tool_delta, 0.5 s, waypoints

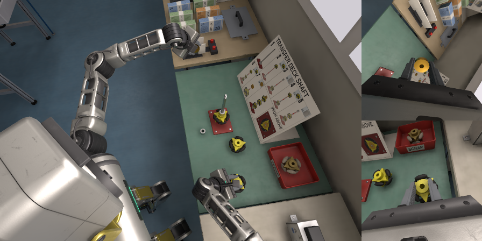R 163 866 144, 69 69 22, 30 0 -95, 31. L 12 651 673, 37 79 49, 62 -60 50, 35. Base. Camera 958, -7 89 45, 100 8 0

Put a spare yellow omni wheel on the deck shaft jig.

R626383421500500500490 L500500500500500500490
